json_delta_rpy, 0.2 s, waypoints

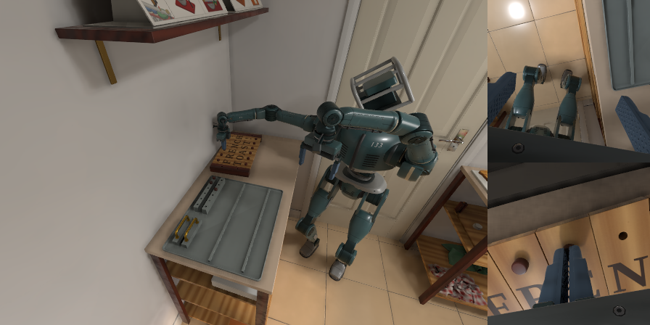R 324 -729 60, 0 0 -100, -90 -43 0, 4. L 480 -34 358, 0 0 -100, 0 -100 0, 110. Base. Camera 1099 211 854, -57 -56 -60, -70 72 -1

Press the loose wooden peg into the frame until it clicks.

{"right": {"position": {"x": 23.4, "y": 17.9, "z": 15.9}, "rotation": {"roll": 0.2, "pitch": 0.3, "yaw": 0.2}, "grip": 0.25}, "left": {"position": {"x": -0.3, "y": -0.4, "z": 1.3}}, "base": {"forward": 0.5, "left": 0.1, "turn_left": 0.0}}
